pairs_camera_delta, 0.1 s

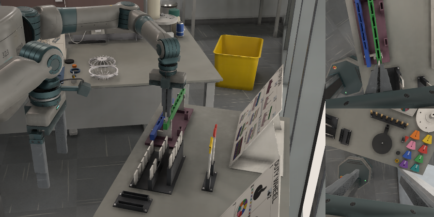R -255 130 1015, -2 89 46, -9 46 -88, 128. L 16 16 1654, -2 88 47, 97 13 -21, 4. Base. Camera 921, 2 -89 -46

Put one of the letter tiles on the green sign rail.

R: position x=+0 y=+0 z=+0 | L: position x=+0 y=+9 z=+5 rotation rx=+0.0 ry=+0.0 rz=-0.1 grip=-4 | base forward=+0 left=+0 turn_left=+0.0
